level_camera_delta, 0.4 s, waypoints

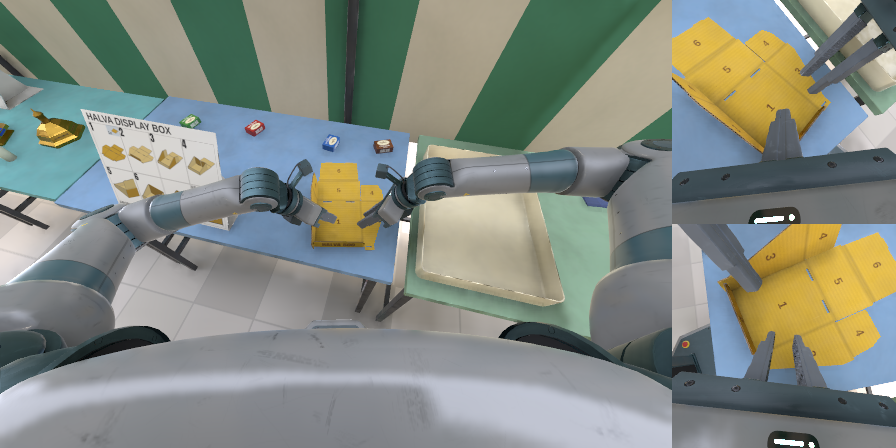R 88 576 353, -41 89 18, 53 7 85, 30. L -14 555 345, 52 82 25, 71 -24 -66, 0. Base. Head -1 59. Camera 646, 0 86 51, 100 0 0

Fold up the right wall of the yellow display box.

R530502509493533488486 L523524493515518502501 B500500500
